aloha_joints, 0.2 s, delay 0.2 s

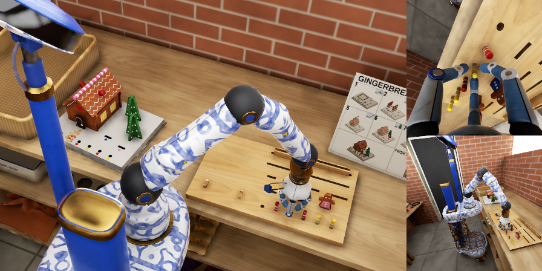R joints 53 43 3 104 -4 34 -50, 354 -360 859, 0 0 -100, 100 4 0, 26, tips 0 -21 146, 18 10 147, -18 11 147. Torso joints 576. Base. Camera -697 -444 2216, 65 24 -72, 38 -92 3
[0.931, 0.746, 0.057, 1.808, -0.063, 0.590, -0.879, 0.18, 0.000, -0.021, 0.146, 0.018, 0.010, 0.147, -0.018, 0.011, 0.147, 0.576, 0.000, 0.000, 0.000]

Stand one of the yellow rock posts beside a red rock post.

[0.932, 0.746, 0.057, 1.808, -0.063, 0.590, -0.879, 0.09, 0.000, -0.015, 0.146, 0.011, 0.006, 0.147, -0.011, 0.006, 0.147, 0.576, 0.000, 0.000, 0.000]
